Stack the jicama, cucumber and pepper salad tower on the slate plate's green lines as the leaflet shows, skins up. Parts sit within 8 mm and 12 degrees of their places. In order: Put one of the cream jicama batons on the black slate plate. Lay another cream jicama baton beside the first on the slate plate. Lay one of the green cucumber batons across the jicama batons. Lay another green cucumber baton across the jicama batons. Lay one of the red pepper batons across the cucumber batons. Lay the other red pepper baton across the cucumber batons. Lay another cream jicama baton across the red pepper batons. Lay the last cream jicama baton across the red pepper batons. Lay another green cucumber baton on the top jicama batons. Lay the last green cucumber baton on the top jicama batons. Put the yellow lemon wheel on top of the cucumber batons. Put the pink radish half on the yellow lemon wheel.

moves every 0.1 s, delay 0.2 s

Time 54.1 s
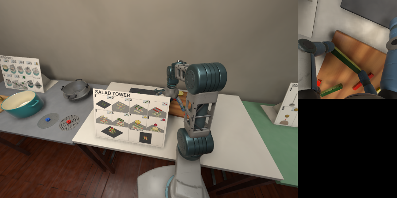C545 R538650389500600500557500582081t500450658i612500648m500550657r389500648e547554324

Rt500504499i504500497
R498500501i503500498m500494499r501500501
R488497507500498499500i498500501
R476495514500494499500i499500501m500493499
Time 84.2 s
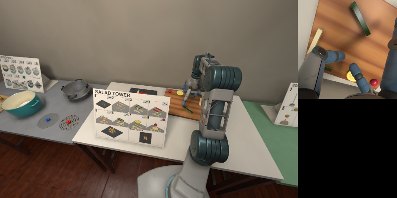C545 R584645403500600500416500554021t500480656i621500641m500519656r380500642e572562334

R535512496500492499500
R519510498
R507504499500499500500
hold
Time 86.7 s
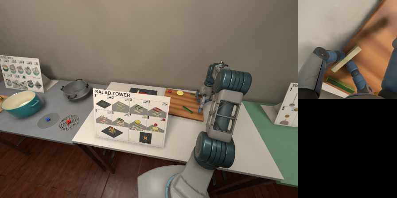C545 R602658400500600500408500540010t500479658i624500638m500508658r376500638e581567336

R499493501i495500505r505500504
R499486501t500504499i493500505r504500503
R500480500t500503499i495500504r503500503
R501479499i496500503r506500504
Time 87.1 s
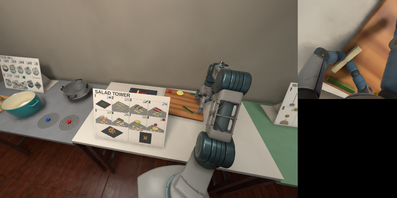C545 R602656400500600500408500540008t500482657i619500642m500509657r381500642e580567336

R500486500i496500503
R500494500
Ri497500502r502500502
hold
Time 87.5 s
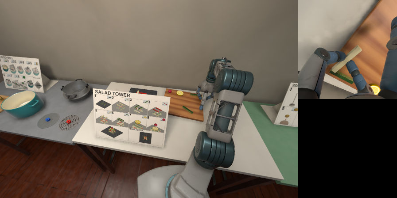C545 R602650400500600500408500540008t500482658i614500647m500509657r387500647e580565334

R498500500
R486497502500499500500r499500499
R471494504500498500500r497500498e489496498
R457494505500497500500
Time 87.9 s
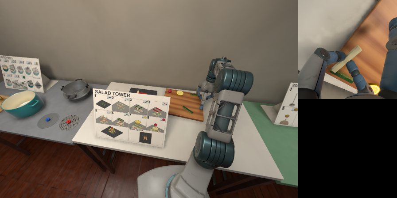C545 R601650400500600500409500540008t500482658i612500648m500509657r388500648e579565334

R451496505500497500500r500500499
R448497507500497500500r499500499
R447498507500497500500r500500499
R446498506500497500500r503500502
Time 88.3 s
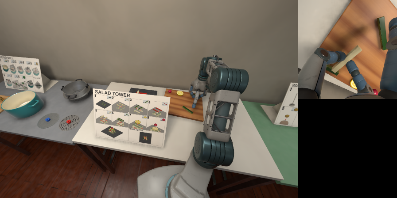C545 R583648402500600500407500537008t500482658i612500648m500509657r386500646e570563334

R447498506500497500500
R446497507499496500500
R447497507499496501500
R447498507500496501500
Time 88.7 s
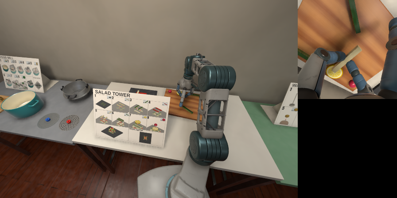C545 R561647405501600500405500533008t500482658i612500648m500509657r388500648e559562336

R447498506500496500500
R447498506500496500500
R447498506500497500500
R447497506500497501500
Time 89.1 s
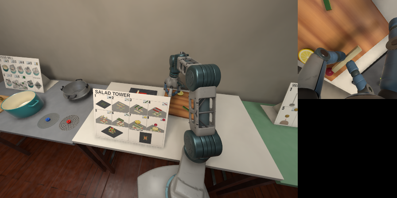C545 R538645408500600500404500527008t500482658i612500648m500509657r389500648e548563340

R447498506500496501500
R447498507501497500500
R448499507501497500500
R449501506500497500500
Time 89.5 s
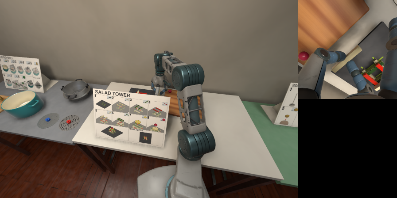C545 R516645411500600499402500522008t500482658i612500648m500509657r389500648e535566344

R455506505500498500500
R468514504
R483519502
R495517501
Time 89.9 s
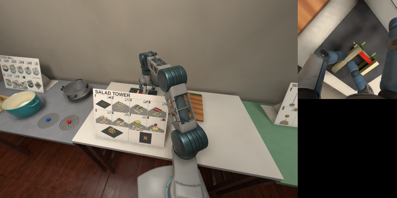C545 R496646413500600500402501519008t500482658i612500648m500509657r389500648e523572348

R499512500t500502499m500497499
R500505500t500501500m500499500
Rt500499500m500501500
Rt500497500m500503499
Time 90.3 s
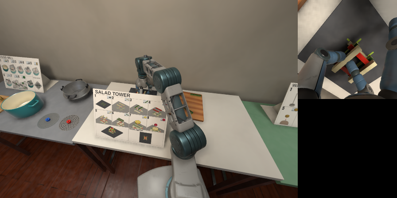C545 R493652414500600500402500519009t500482658i612500648m500510658r389500648e522573349

Rt500495500m500505500
Rt500491500i506500496m500513500r494500496
Rt500496500i509500493r491500493
Rt500501500i509500493r490500492
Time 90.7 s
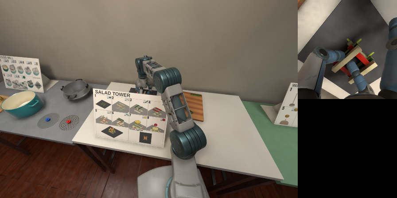C545 R493653414500600500402500519017t500477658i612500648m500513657r389500648e522573349

Rt500503500i507500494r493500494
Rr495500496
hold
Ri501500499
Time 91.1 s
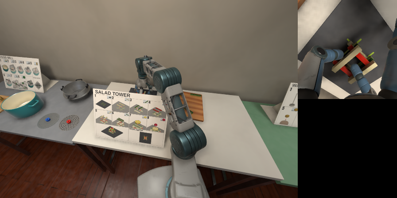C545 R493653414500600500402500519028t500476658i622500640m500523657r378500640e522573349

Ri501500499
R500498500t500502499m500498499
R503484500t500501500m500499500
R510472501500503500500e509495496
R526474502500509500500
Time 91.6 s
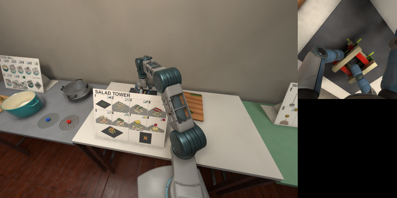C545 R494650414500600500402500519026t500478657i624500638m500523657r376500638e523572349

R542486502500515500500
R548495503500518500500
R547499503500519500500
R544501503499519500500
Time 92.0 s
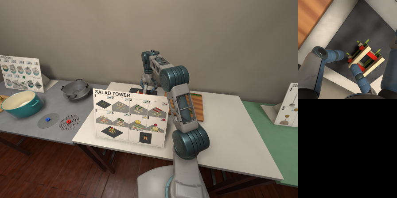C545 R508643415500600501407500537027t500477658i624500638m500523657r376500638e532569347

R542501502499519500500
R541501502500519500500
R540502502500519500500
R538501503500519500500
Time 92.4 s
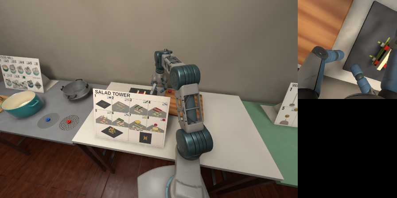C545 R526643416500600500421500562027t500477658i624500638m500523657r376500638e541567346

R538501502500519500500
R537501502500519500500
R537501502500519500500
R537502503500518500500
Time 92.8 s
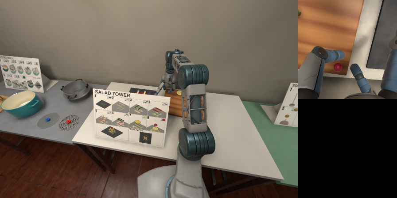C545 R542644417500600500442500581027t500477658i624500638m500523657r376500638e548566346

R538502502500518499500
R538501502500519499500
R538501502500519500500
R539501502500519500500
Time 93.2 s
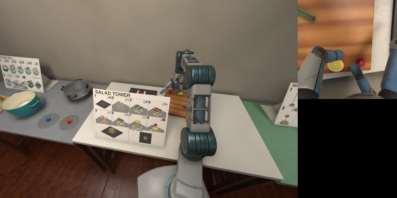C545 R558644418500600500466500594027t500477658i624500638m500523657r376500638e555567346

R540501502500519500500
R541501503500518500500
R543502503500518500500
R546503503500519500500
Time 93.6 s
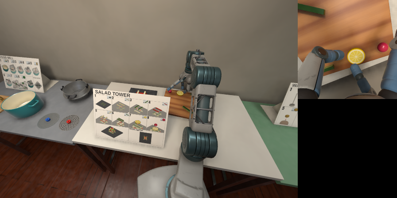C545 R575645418500600500493500600027t500477658i624500638m500523657r376500638e563570348

R546504503501518499500
R542509502500515499500
R534513502500511500500
R520511501500506500500
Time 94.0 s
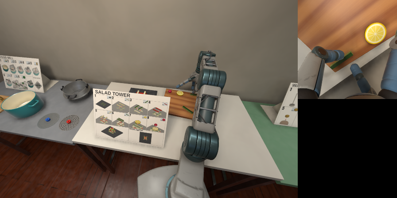C545 R594647420500600500519500598027t500477658i624500638m500523657r376500638e572577351

R507504501
R500499500501500499500
R499499500
hold
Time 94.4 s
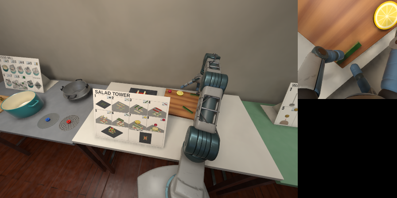C545 R599650420500600500524500597027t500477658i624500638m500523657r376500638e575579352

R499502500
R499512501
R499521501
R500522501
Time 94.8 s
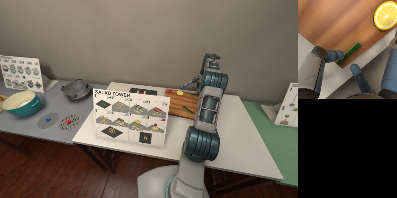C545 R599652420500600500524500597027t500477658i624500638m500523657r376500638e575579352

R500516501
R499508500
hold
R500501500
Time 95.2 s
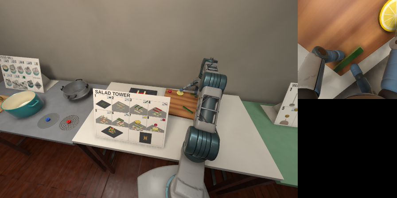C545 R599658420500600500524500597026t500478658i624500638m500523657r376500638e575581353

Rt500505500m500495500
hold
Rt500505500m500495500
Rt500505500m500495500
Rt500505500m500495500
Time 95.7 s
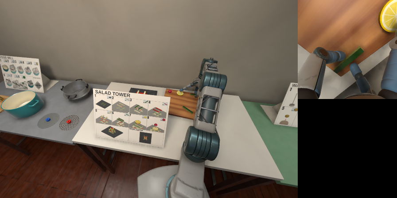C545 R599658420500600500524500597018t500482658i624500638m500519657r376500638e575581353

Rt500505500m500495500
Rt500505500m500495500
Rt500503498i499500501m500496497r501500501
R500501500i495500504m500495497r503500503
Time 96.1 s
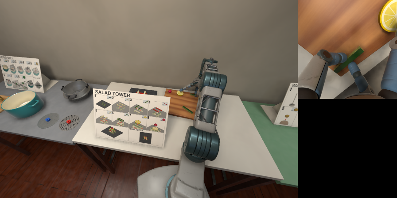C545 R599658420500600500524500597009t500487658i624500638m500515658r376500638e575581353

R500495500i494500505r505500504
R500486500i494500505r505500504
R500479500i493500505r504500503
R500479500i494500505r506500505
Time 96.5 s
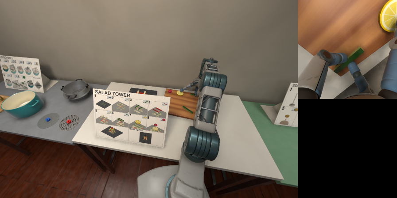C545 R599657420500600500524500597009t500487657i619500642m500514657r380500642e575580353

R500486500r506500505
hold
Ri501500499r501500500
Ri503500498r498500498
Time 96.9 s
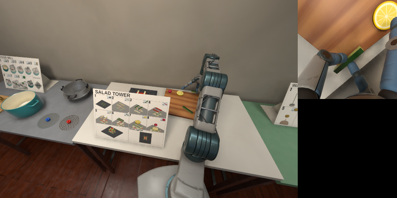C545 R599650420500600500524500597009t500487657i613500647m500514657r386500647e574579352

R498498500i502500498r499500499
R488492499i500500499r502500501
R475486498
R460487496i497500502e482483492
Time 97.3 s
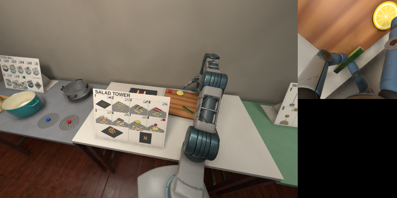C545 R598649420500600500524500597009t500487657i615500646m500514657r386500646e573578352

R450492496
R447496495
R445496495499499501500
R444497495
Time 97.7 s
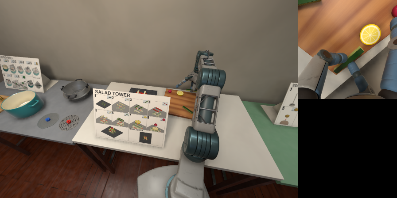C545 R581645419500600500524500597009t500487657i612500647m500514657r389500648e563570348

R446497495500499500500
R445498496500499500500
R445497495
R445498495500499500500
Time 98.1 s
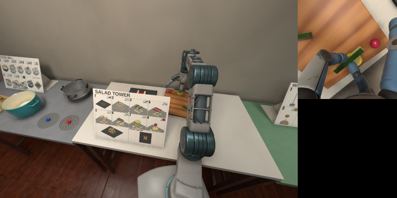C545 R558643417500600500523500597009t500487657i612500648m500514657r389500648e552566345

R445497496500498500500
R445497495
R445497496
R446498495500499501500
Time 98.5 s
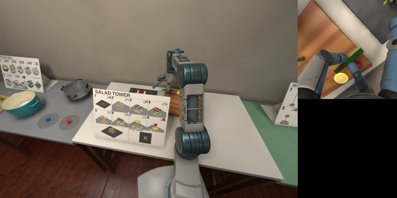C545 R534642415501600500521500598009t500487657i612500648m500514657r389500648e540564344

R446498495
R446498495
R445498495500499500500
R447501496
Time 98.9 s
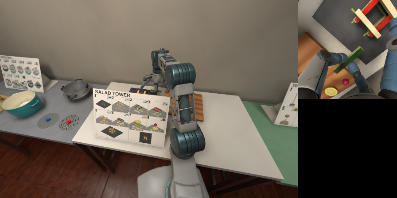C545 R511641413500600500520500598009t500487657i612500648m500514657r389500648e528565344

R452505496
R466513497
R481519499
R493517500
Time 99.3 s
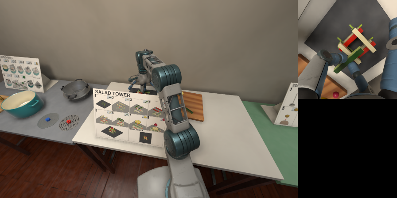C545 R489644411500600500520500598009t500487657i612500648m500514657r389500648e517568346

R499512500t500501499m500496498
R501506500t500501500m500499500
Rt500499500m500501500
Rt500497500m500504500
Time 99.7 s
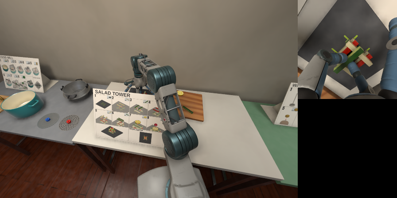C545 R487649411500600500520500598009t500486657i612500648m500514657r389500648e516570347

Rt500495500m500505500
R500500500t500494500i506500496m500506500r494500496
Ri509500493m500504500r491500494
Ri509500493m500502500r491500493
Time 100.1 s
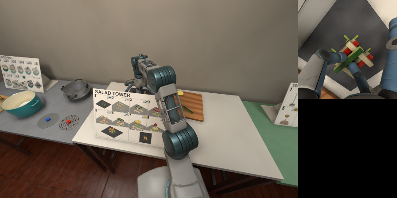C545 R487649411500600500520500598017t500482657i612500648m500518658r389500648e516570347

Ri507500494r493500494
hold
Rr497500497
hold
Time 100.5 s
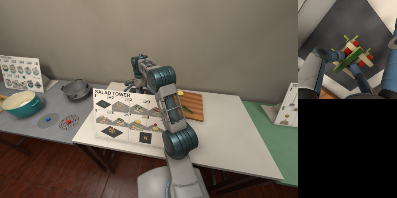C545 R487649411500600500520500598023t500479657i622500640m500521658r378500640e516570346

Ri501500499
R501497500t500494500m500506500
R504484498500499500500t500482500m500518500
R510471496500497500500t500473500m500528500
R527475491500493500500t500472500m500530500
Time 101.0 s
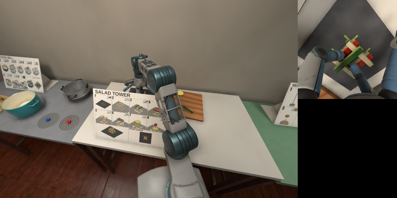C545 R488647411500600500519500598037t500472657i624500638m500528658r376500638e516569346

R544487485500489500500t500481500
R553497482499486500500t500490500e538482481
R553501481499484500500e538485482
R553504482499484500500
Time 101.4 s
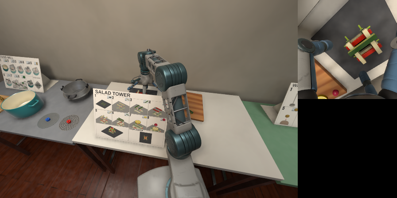C545 R503640405500600501505499600093t500444658i624500638m500556658r376500638e528561339

R553504482499483500500
R553504482500482499500
R553503482500482499500
R553503481499483500500
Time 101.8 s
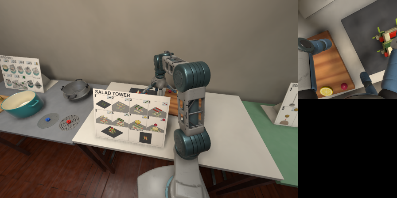C545 R526642398500600501479499598096t500443658i624500638m500557658r376500638e542556330

R553503482499483500500
R553504482499483499500
R552504482500483499500
R552505481500484500500
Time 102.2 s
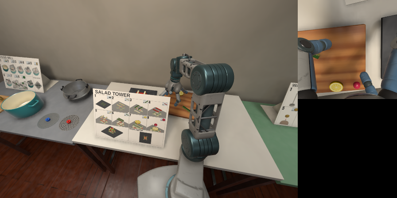C545 R548643390500600500454500589096t500443658i624500638m500557658r376500638e554554322

R551506482500486500500
R544512485499489499500
R533516489499492499500
R518512494
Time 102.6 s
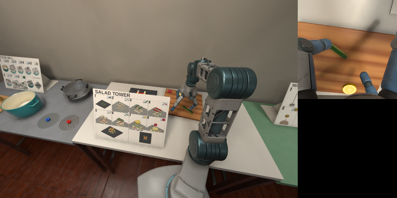C545 R569647383500600500437500577096t500443658i624500638m500557658r376500638e564553316

hold
hold
hold
R500500500500500500500
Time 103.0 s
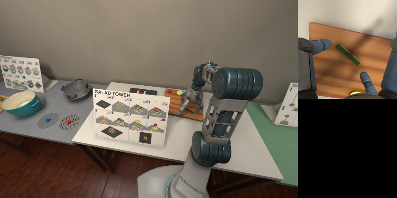C545 R574650381500600500434500575096t500443658i624500638m500557658r376500638e566553316

hold
R500506500
R499517501
R498523501
R498520500
